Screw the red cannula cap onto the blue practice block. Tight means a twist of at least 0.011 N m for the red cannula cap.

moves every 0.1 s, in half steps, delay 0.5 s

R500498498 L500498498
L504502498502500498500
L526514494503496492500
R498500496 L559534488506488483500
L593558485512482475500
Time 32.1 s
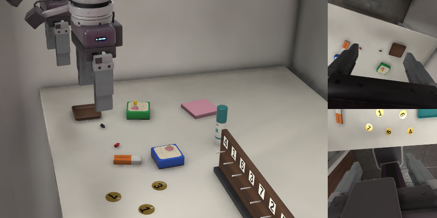C527 R472599459500600500537500407094e442493421 L443613534500600499463501593094e416497509

L617574479519474466500
L624584474524466458500
L614586471528462455500
Re500500500 L591580469532458457500e554608437
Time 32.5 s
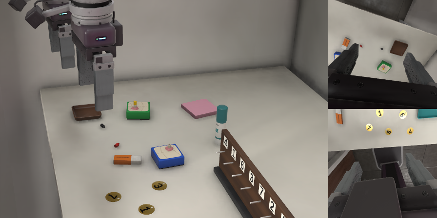C527 R472599459500600500537500407094e442493421 L447616534504600501461501592094e418498509

L561568470536458458500
L524554476537462464500
L498540480537468470500
R498498498 L483528486534474477500
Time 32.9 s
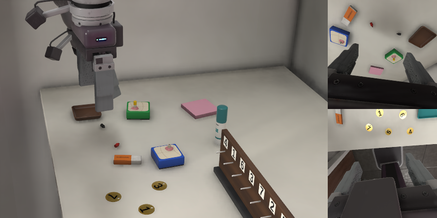C527 R472600459500600500537500407094e442493421 L471633530526595517443500582094e430512505

L479514490526482481500
L483504494515490489500
Re502500500 Le480518484
hold
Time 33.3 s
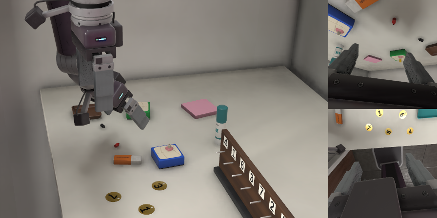C527 R472599459500600500537500407094e441493421 L481648525539578549421500562094e440534492

hold
hold
hold
hold
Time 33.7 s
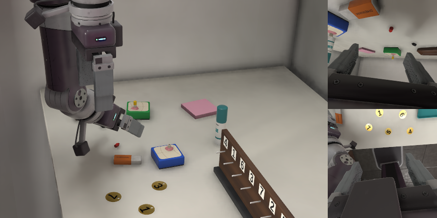C527 R472599459500600500537500407094e441493421 L478651523540565565415500552094e443545483

L498498496
L496496496
hold
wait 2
L498504500502498500460
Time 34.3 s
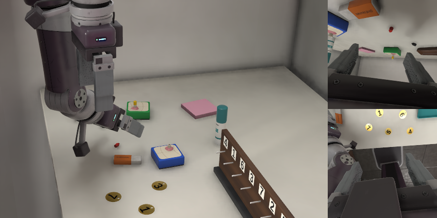C527 R472599459500600500537500407094e442493421 L478651523540565565415500552094e440546482

L496512502502498500460
L494518505500500500460
L496518504500500500472
L494522505500498500500
L494522505
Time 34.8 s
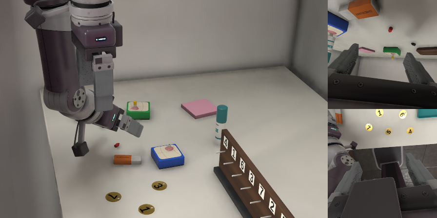C527 R472599459500600500537500407094e442493421 L477651523540565565415500552094e440546482

L496524504
L496526502
L496522500
L498514500
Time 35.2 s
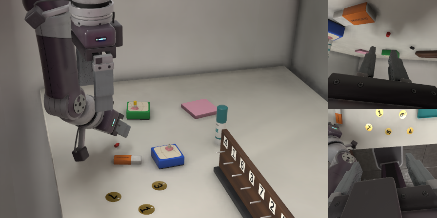C527 R472599459500600500537500407094e442492421 L477655524539564566414500551026e440550482

L498508498
L498504498
hold
hold
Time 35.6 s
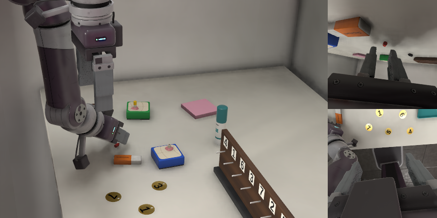C527 R472599459500600500537500407094e442492421 L476660525539564566414500551026e440556483

hold
L500502496
L497500494498498500496
hold
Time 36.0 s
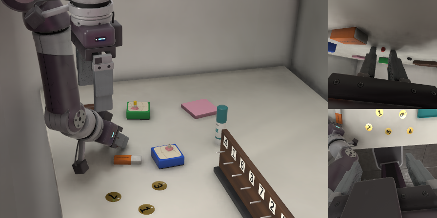C527 R472599458500600500537500407094e442492421 L476662525539564566414500551026e440558483

L500500496498500500496
hold
L500500498500500500496
hold
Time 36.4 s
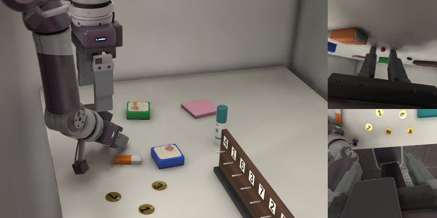C527 R472599459500600500537500407094e442493421 L476662525539564567414500551026e440558483

L500500498500500500496
hold
L498500498500500500497
hold
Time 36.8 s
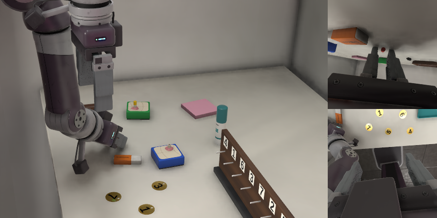C527 R472599459500600500537500407094e442493421 L476662525538564566413500550020e440557483

L496500500500500500497
hold
hold
Re502500500 Le511498505
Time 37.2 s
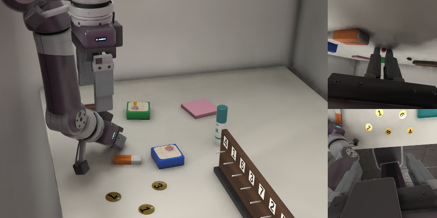C527 R472599459500600500537500407094e442493421 L476662525538564567413500550012e440558483

Re502498500 Le523496508
Re502498502 Le527496509
Re502498502 L500500498e525496508
Re502498502 Le523498508
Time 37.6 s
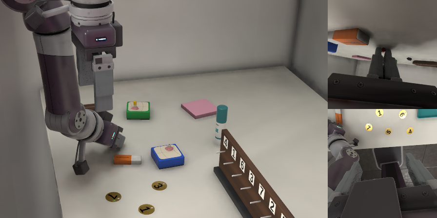C527 R472599459500600500537500407094e442493421 L476662525538564567413500550007e440558483

Le521498508
Le519498508
Le521498508
L498498500498500498500
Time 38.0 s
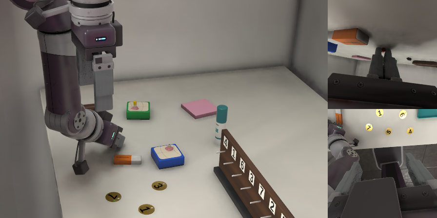C527 R472599459500600500537500407094e442492421 L476662525538564567413500550007e444557484

L498488500483494488500
L500476500465486475500
L506466499448478465500e506436558
Re504500502 L510462499436472458500e509430575
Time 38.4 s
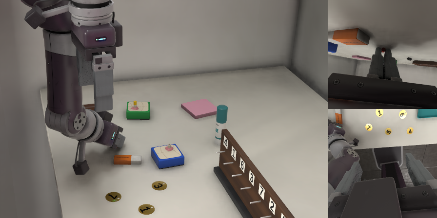C527 R472599459500600500537500407094e442492421 L476662525538564567413500550007e447557484

L514466497434472460500
L519472492437474468500
L529472489438464486500
L535474487438456506500
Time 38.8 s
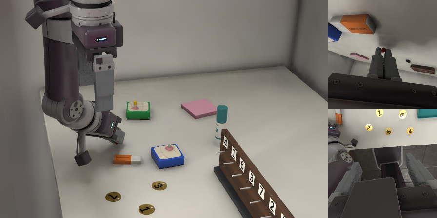C527 R472599459500600500537500407094e442492421 L476659525542570558411519542007e446552488

Re497508494 L531478489451460515500e500470502
L521484492469470517500
L515490491479476516500
L519488488479480514500
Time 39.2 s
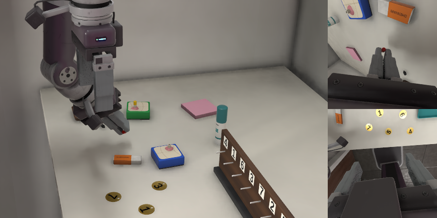C527 R472599459500600500537500407094e442492421 L480653523551580533415552505007e445539501

L517492492481478514500
L516492494481474510500
L517494488478470500500
L523494486475468490500
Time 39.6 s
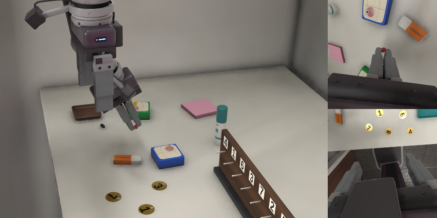C527 R472599459500600500537500407094e441493421 L486649522535592518414539466007e444531501

L521496488476470484500
L515498491476472480500
L511500493478474478500
L513504491469466473500
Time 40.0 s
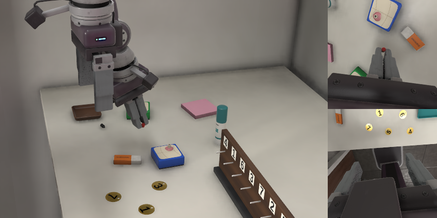C527 R472599459500600500537500407094e441493421 L490648520525596509420526446007e445531501

L515506489457458468500
L511506489455458468500
L505506493457464472500
L500504496472478481500
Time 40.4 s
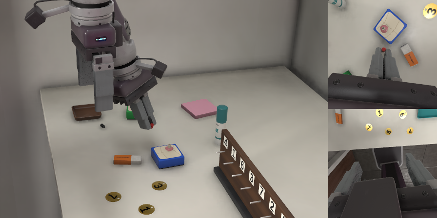C527 R472599459500600500537500407094e441493421 L494648517535594498437522425007e444533503

L498500498487490491500
hold
hold
hold
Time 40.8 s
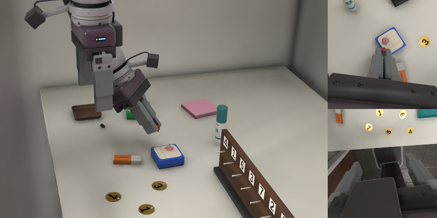C527 R472599459500600500537500407094e441493421 L498649515556581485465507407007e439539507

hold
L496498496
L495500494
hold
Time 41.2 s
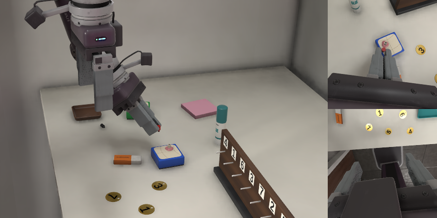C527 R472599459500600500537500407094e441493421 L498650515562576482473500404007e437542510

hold
hold
L513504491
L527512485
L529516485
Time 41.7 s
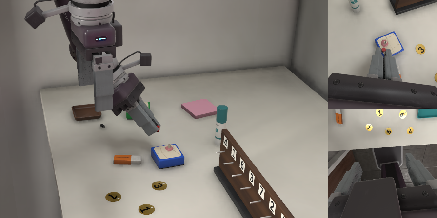C527 R472599459500600500537500407094e441493421 L497650515562576482473500404007e437542510

L523514488
L513510491
L508504495
hold
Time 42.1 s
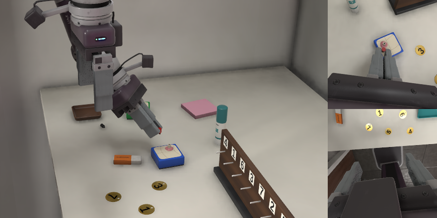C527 R472599459500600500537500407094e441493421 L499651514562576482472500404007e438543509

hold
hold
hold
hold
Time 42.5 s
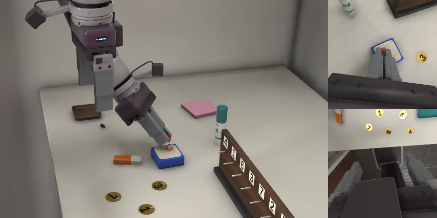C527 R472599459500600500537500407094e441493421 L504654512562577482472500404007e440548507

L500496500
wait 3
L498502498
L498504498
L498504498
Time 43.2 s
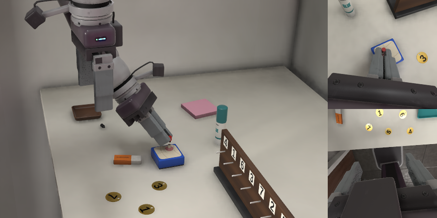C527 R472599459500600500537500407094e441493421 L504654512562576482472500404007e440549507

hold
L498502496
L498502496
L498502498
hold
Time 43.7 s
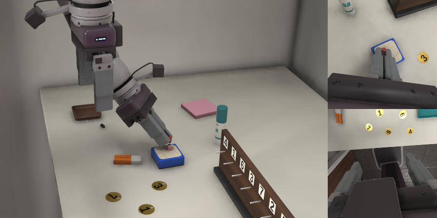C527 R472599459500600500537500407094e441493421 L504655512562576482472500404007e440549507

hold
hold
L498496498500500500517
hold
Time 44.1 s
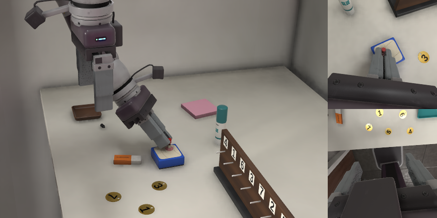C527 R472599459500600500537500407094e441493421 L504656512562576482472500404007e440550507

hold
hold
L500496498501496508500
L500494496502490520500
L502490496502486526500
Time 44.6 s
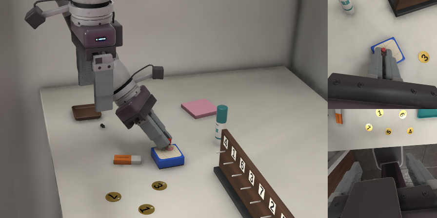C527 R472599459500600500537500407094e441493421 L504656512562576482472500404023e440550507

L500490496505484530500
L502490496505484530500
L504490496503484528500
L504492496502484526500
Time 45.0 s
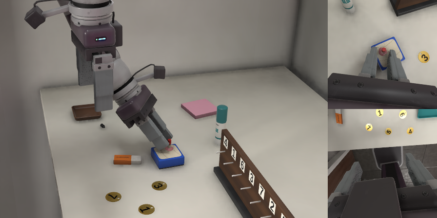C527 R472599459500600500537500407094e441493421 L504656512559579483474499403024e440550506

L502494496502482526500
L502496498503482528500
L500498500505482532500
L500500502505482532500
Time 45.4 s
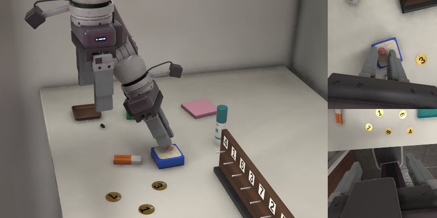C527 R472599459500600500537500407094e441493421 L504654512542590491485497401024e445544502

L502500500505482530500
L500500500504484526500
L498498498503490514500
hold
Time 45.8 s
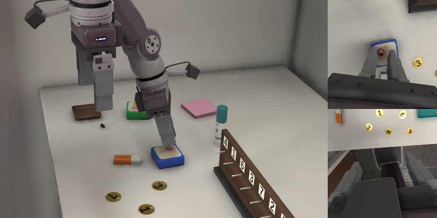C527 R472599459500600500537500407094e441493421 L505654511524597496498496400024e448545497

L496498498500500500500
hold
L498498498
hold
